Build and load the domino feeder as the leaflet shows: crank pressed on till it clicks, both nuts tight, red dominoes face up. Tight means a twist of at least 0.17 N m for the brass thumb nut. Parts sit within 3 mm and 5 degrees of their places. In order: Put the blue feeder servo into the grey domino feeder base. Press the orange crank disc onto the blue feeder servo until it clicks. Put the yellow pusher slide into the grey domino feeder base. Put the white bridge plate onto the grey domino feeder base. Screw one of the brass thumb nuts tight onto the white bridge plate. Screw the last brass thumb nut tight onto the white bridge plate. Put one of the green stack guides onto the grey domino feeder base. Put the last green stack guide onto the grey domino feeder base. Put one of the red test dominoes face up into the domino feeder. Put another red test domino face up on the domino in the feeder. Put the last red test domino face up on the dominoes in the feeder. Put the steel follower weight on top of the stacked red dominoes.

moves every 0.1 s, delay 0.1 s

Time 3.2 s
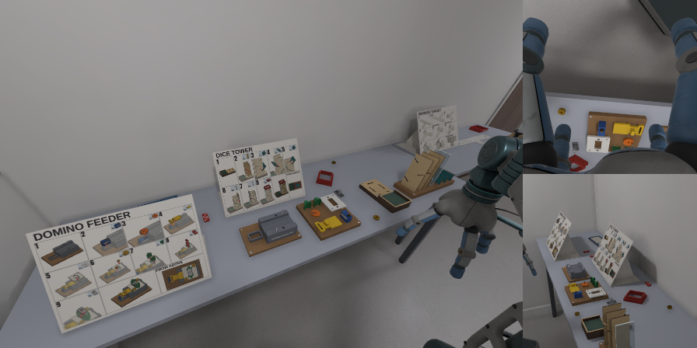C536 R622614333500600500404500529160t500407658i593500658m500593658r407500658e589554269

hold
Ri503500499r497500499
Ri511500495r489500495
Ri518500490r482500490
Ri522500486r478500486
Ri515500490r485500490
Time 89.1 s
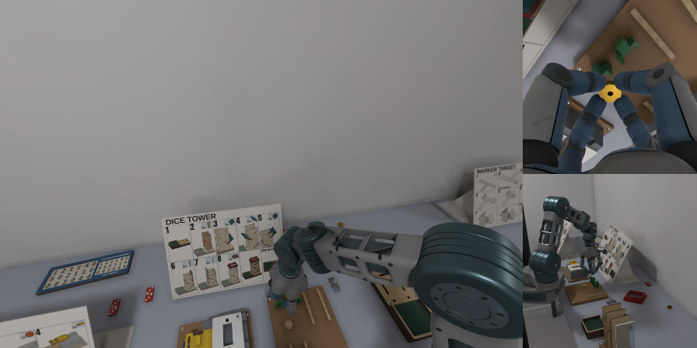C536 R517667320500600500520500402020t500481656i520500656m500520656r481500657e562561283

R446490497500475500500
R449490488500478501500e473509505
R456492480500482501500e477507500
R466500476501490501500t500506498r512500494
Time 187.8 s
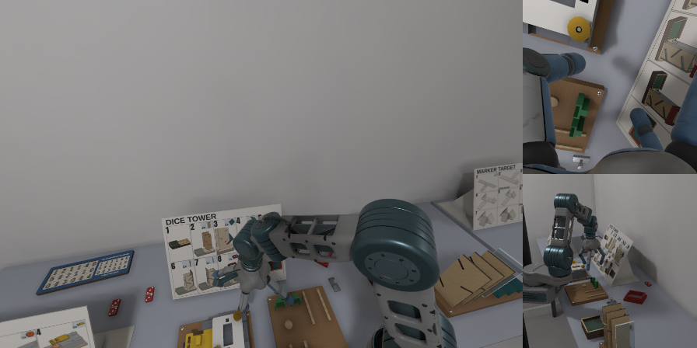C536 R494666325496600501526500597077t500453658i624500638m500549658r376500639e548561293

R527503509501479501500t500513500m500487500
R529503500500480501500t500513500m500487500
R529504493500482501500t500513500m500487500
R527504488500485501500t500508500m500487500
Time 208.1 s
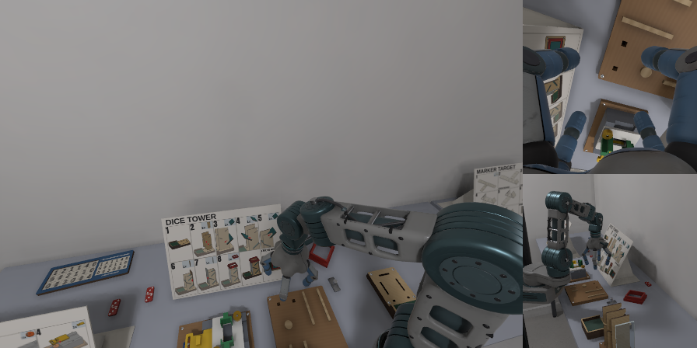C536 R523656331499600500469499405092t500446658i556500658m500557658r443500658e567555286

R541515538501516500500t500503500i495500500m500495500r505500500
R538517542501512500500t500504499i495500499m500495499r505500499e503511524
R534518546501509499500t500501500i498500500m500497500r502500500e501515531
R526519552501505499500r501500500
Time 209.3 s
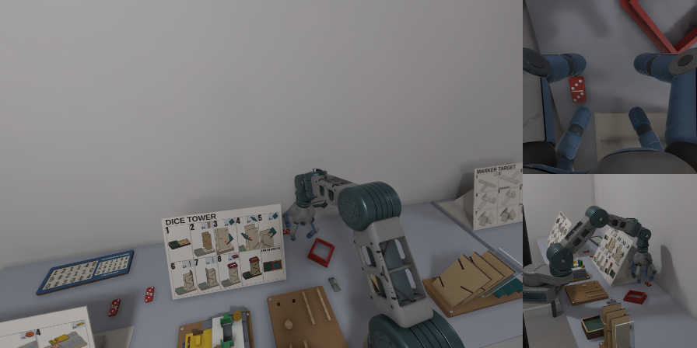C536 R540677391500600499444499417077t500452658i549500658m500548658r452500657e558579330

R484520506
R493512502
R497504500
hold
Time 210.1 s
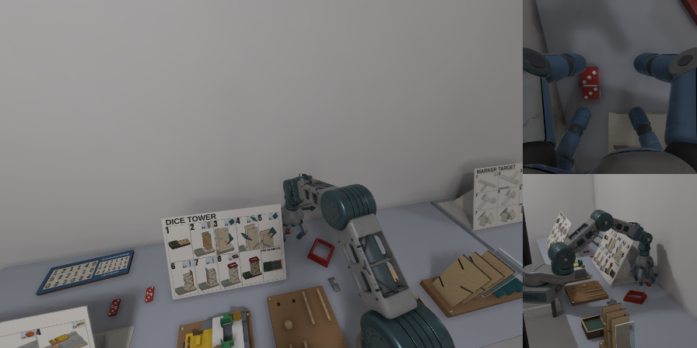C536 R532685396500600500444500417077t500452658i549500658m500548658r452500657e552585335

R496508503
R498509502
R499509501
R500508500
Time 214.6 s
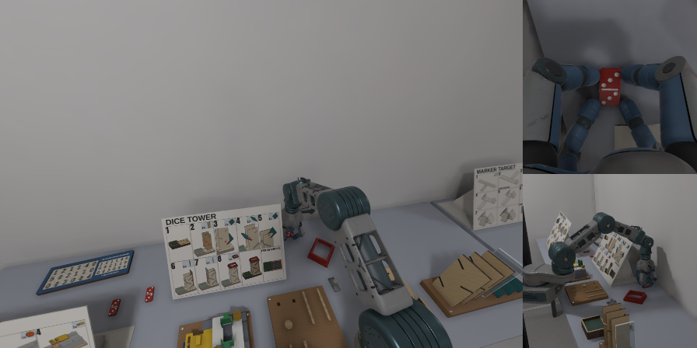C536 R533691397500600500441500420039t500472657i530500657m500530657r470500657e551589338

R502501491500518500500t500506498i491500497m500492497r509500497
R503500490500522500500m500492497
R503500489499524500500t500504499i495500498m500494498r506500498
R503500489499526500500t500503499
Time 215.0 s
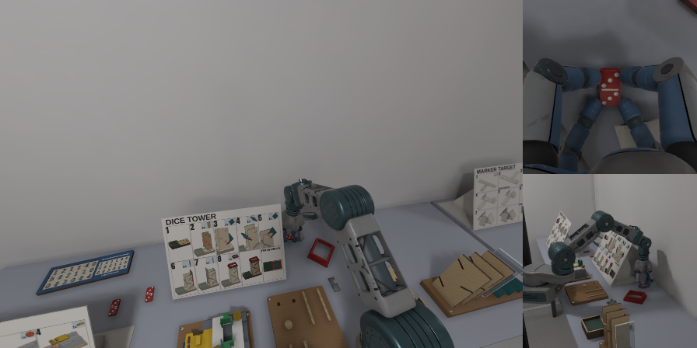C536 R534691393500600500423500436035t500474657i528500656m500528656r473500657e552586336

R503501489500527500500
R503501489500527500500m500496499
R504501489500526500500i497500499r504500498
R503501489500526500500t500502499
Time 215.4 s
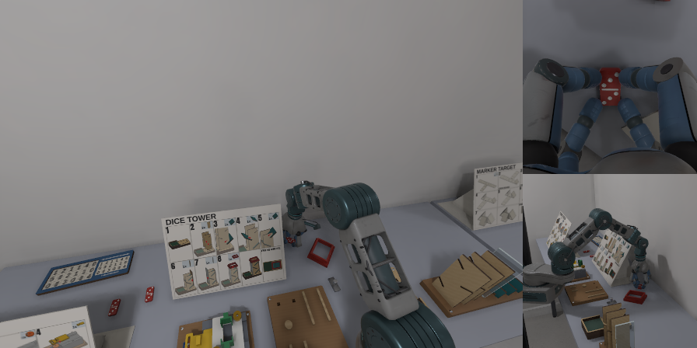C536 R535691388500600500404500471034t500474657i527500656m500527656r473500657e553582333

R503501489499525500500i498500500
R503501490499523500500
R503501492500521500500t500503499i496500499m500495498r504500499
R502501492500518500500
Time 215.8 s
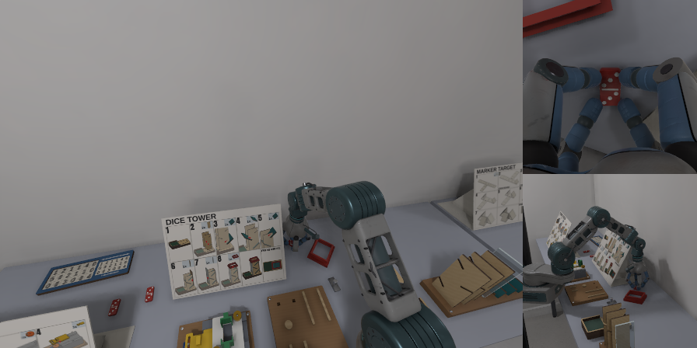C536 R536691384500600500400500508034t500474656i527500656m500527656r474500656e553579331

R501501493500515500500
R501501495499511500500
R501501497499506500500i497500499m500496499
hold
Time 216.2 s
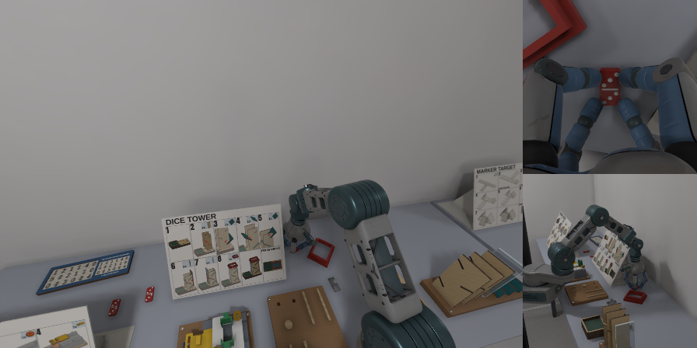C536 R537691381500600500405500531033t500474656i527500656m500526656r474500656e554578330

R500501500t500502499r503500499
Rm500497499
Rt500501499i498500499m500498499r502500499
Rt500501500i499500500m500499500r501500500
Rt500498500i502500500m500502500r498500500
Rt500496500i504500500m500504500r496500500
Rt500492500i507500500m500507500r493500500
Rt500490501i510500501m500509501r491500501
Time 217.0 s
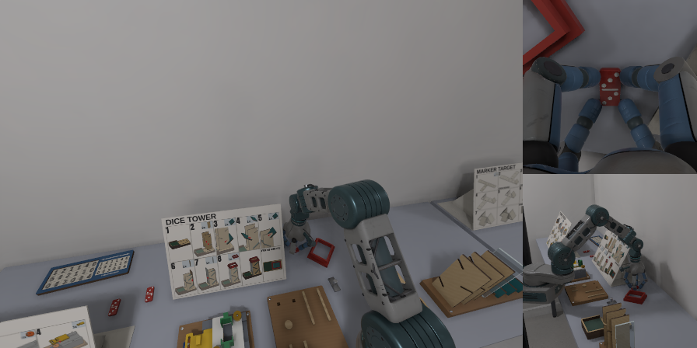C536 R537691381500600500406500533039t500471656i529500656m500529656r471500656e554577330

Rt500493501i506500501
Rt500497501m500505501r494500501
Rm500503501r496500501
R500497500m500503501r496500501
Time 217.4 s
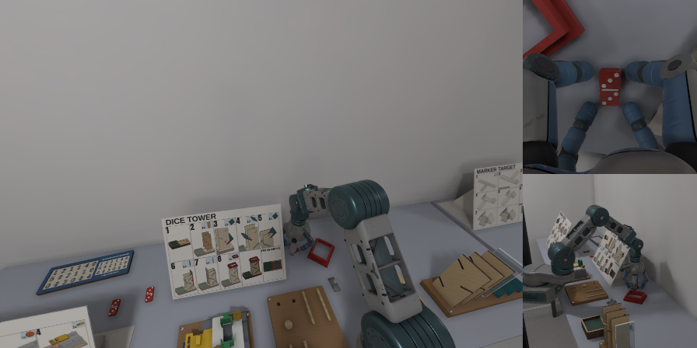C536 R537691381500600500406500533054t500463657i536500657m500536657r464500657e554578330

R500494500
R500491500m500501500r501500500
R501487499m500499500
R504482497
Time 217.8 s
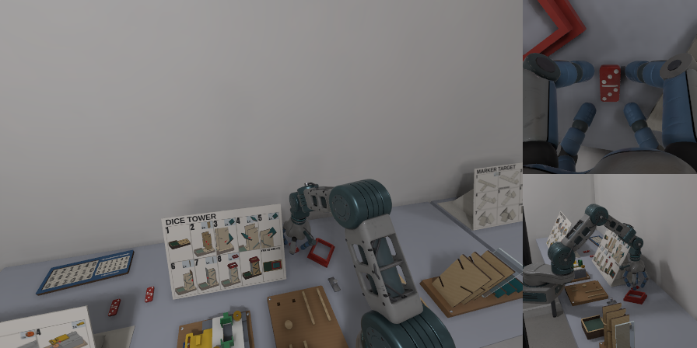C536 R537688381500600500405500533056t500463657i537500657m500538658r462500658e554576329

R510475491
R517467481m500499500
R521463472500503500500
R521466467500514500500
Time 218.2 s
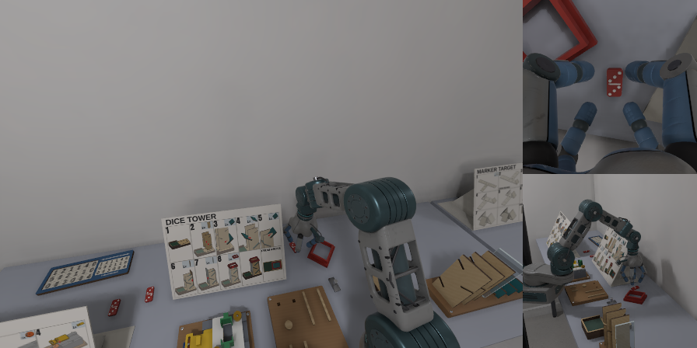C536 R542676375500600500406500533055t500463657i537500657m500537658r463500658e558569321

R518472466499525500500
R513477468499532500500
R510480470499535500500
R509482470499537500500e514490469
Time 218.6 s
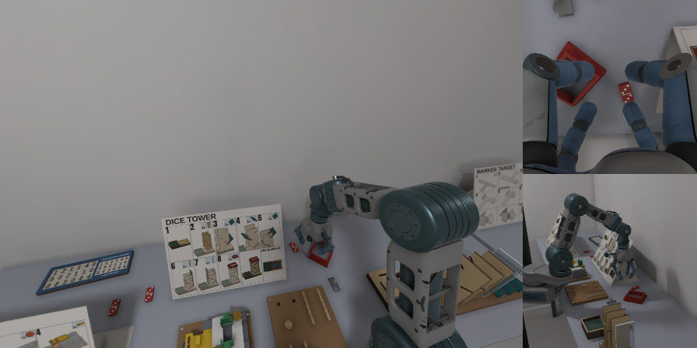C536 R549664361500600501425499566054t500463657i537500657m500537658r463500658e566560305

R508482470499536500500
R507483470499534500500
R504484471499529500500
R503487475499519500500
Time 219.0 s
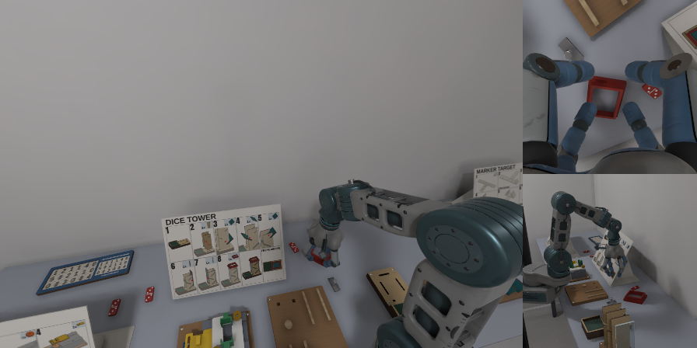C536 R552657348500600501467499594054t500463657i537500657m500537658r463500658e571555291

R503491482499511501500
R502496491
R500499497499501500500
hold
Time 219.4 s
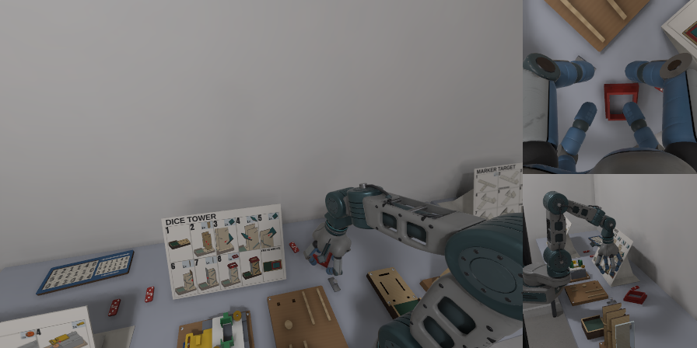C536 R553653342500600500481500598054t500463657i537500657m500537658r463500658e574554282

hold
B498500502
B491500511
R500500500 B478499526
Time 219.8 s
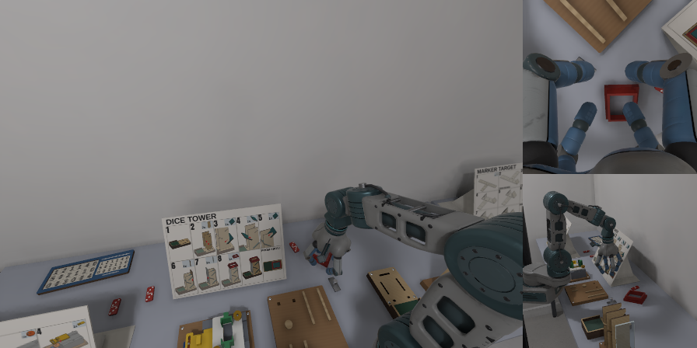C536 R553654342500600500481500598054t500463657i537500657m500537658r463500658e574554282

R499499499 B464499542
R498499498 B453498554
B446497563
R499500499 B442496569
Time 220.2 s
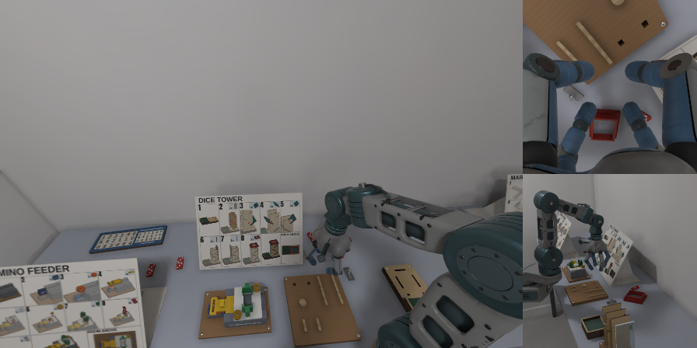C536 R553654342500600500481500598054t500463657i537500657m500537658r463500658e576554284

B441496568
B443497563
B449497555
B459498545
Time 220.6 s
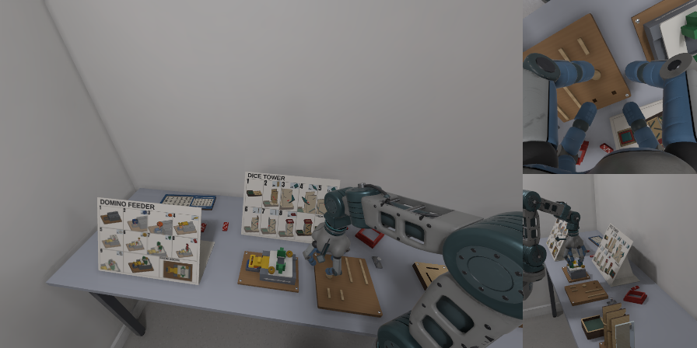C535 R553653342500600500481500598054t500463657i537500657m500537658r463500658e576554285

B472499531
R502500502 B486499514
R503500502 B500500508
B513500515
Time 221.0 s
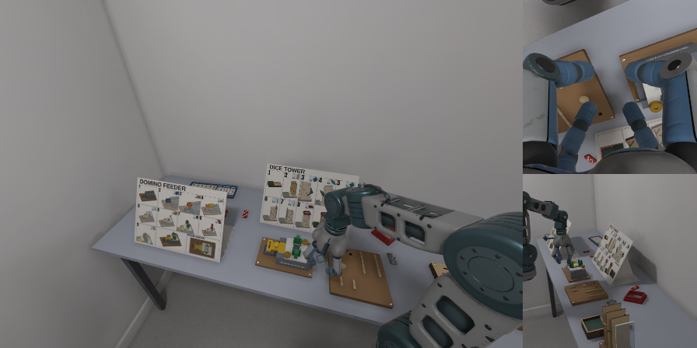C535 R553653342500600500481500598054t500463657i537500657m500537658r463500658e574554283

R500501501 B527500532
B538501549
R499501502 B547502562
B554503568
